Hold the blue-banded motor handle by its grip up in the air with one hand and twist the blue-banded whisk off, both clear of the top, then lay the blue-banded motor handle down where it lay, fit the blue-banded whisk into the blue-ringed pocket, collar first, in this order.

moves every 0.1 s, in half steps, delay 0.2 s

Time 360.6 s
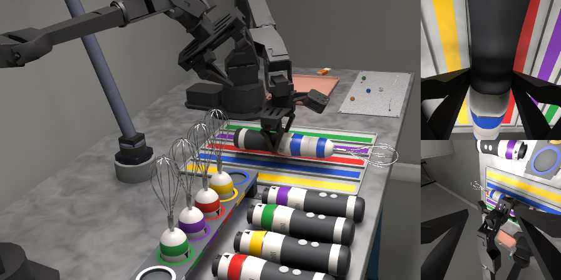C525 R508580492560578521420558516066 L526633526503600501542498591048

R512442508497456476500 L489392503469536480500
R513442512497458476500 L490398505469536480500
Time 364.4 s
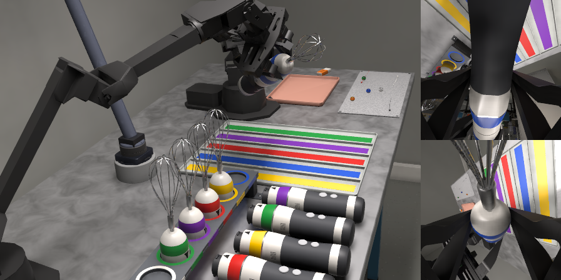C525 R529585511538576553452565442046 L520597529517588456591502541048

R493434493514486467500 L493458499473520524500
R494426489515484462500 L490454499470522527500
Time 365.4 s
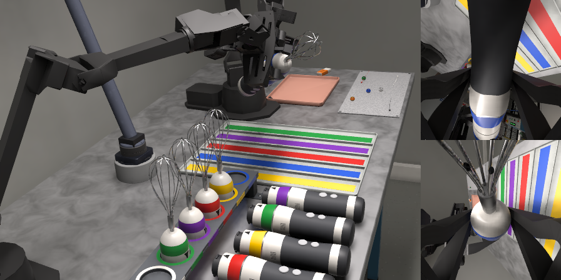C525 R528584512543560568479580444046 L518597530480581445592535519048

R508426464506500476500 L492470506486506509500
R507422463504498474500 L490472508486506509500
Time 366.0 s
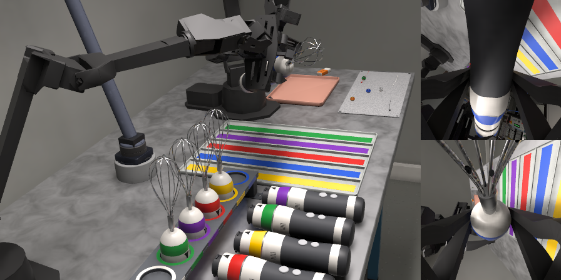C525 R529585511543556570479582447046 L518598531473578443590541514048

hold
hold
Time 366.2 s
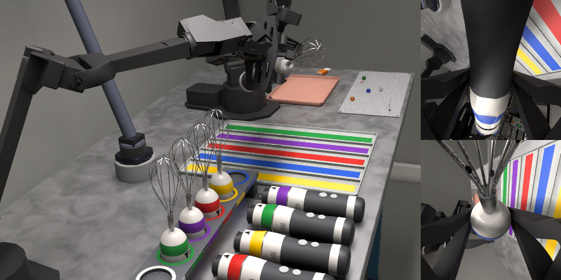C525 R529584511543555572482583447046 L518597531471576442589543512048

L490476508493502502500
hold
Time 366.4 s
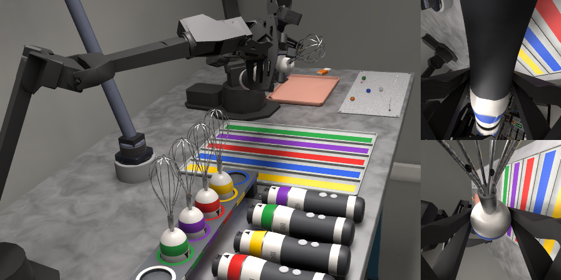C525 R531582507546554571487583445046 L517598532470576442589544512048

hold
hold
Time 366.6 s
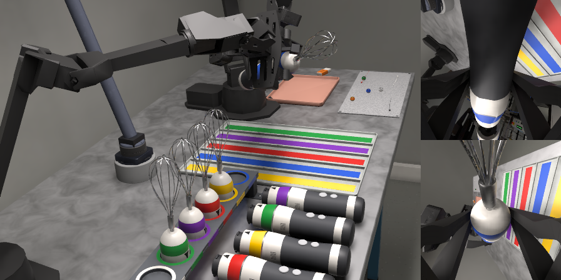C525 R532581506547554570487583446047 L517598532470576442589544512048

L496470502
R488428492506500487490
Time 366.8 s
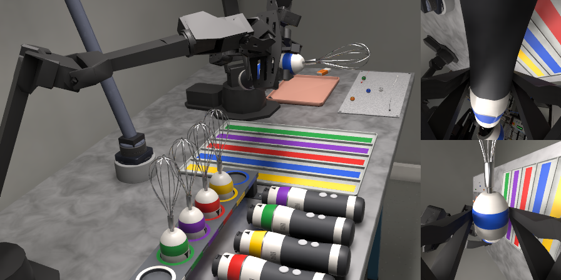C525 R532581506547554570487583446047 L517598532470576443589544512048

R488428492506500487490
R488428492506502487490
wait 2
R471432496508504497500 L497480503496494499500
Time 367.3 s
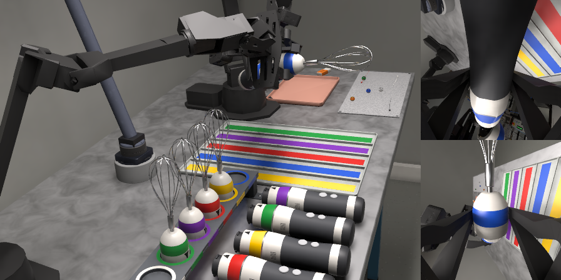C525 R532581506547553570488583445046 L517598532470576443589545512048

R455436502509508505500 L499492504500488497500
R433440512509514517500 L500510506506478497500
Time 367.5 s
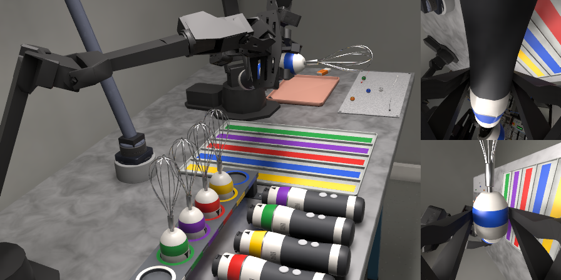C525 R532581506547553570487583446046 L517598532470576443589545513048

R413446521508516524500 L503522506508472494500
R399448525509518529500 L506530503511468494500
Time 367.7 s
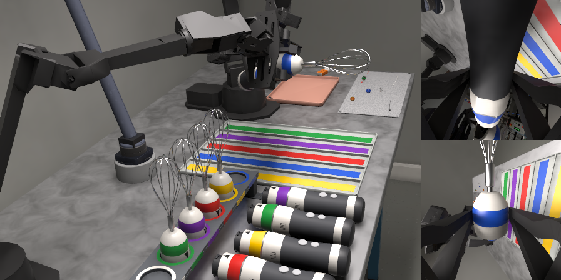C525 R529581506546556569479583447046 L517600533473578444588544519048

R394450525507518531500 L508532500512466492500
R394452525509518532500 L511534494515466492500
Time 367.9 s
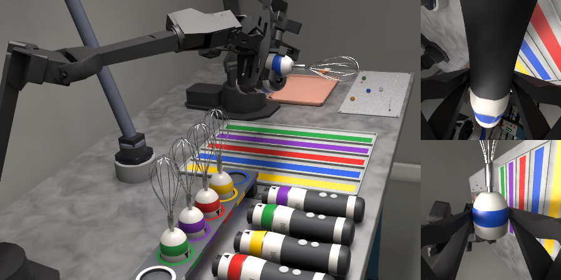C525 R523582509544560567468580450046 L517604534478581446586542529048

R396454525509518532500 L514540488517466493500
R396458525509520532500 L515542484519468493500
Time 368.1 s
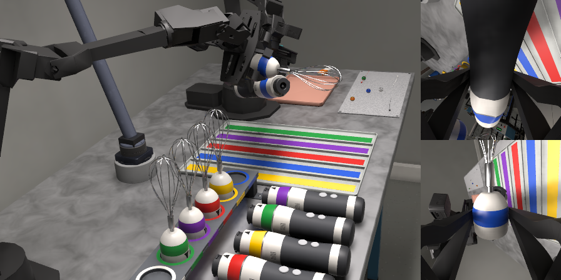C525 R516583511541564565456576453046 L518607534485584448584539539048

R395460524510520533500 L514538478519468493500
R394464522510520533500 L517532472517468493500
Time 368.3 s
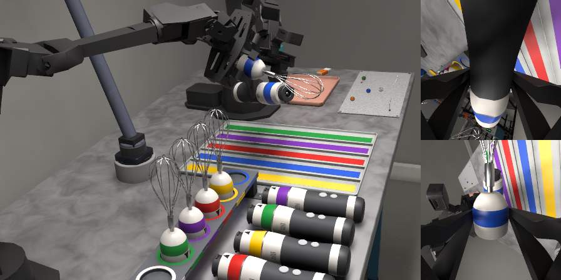C525 R509584513537568564445571456046 L519611533491588453580535549048

R394466522510518533500 L517528467517466493500
R395466521510518533500 L517528467517468493500
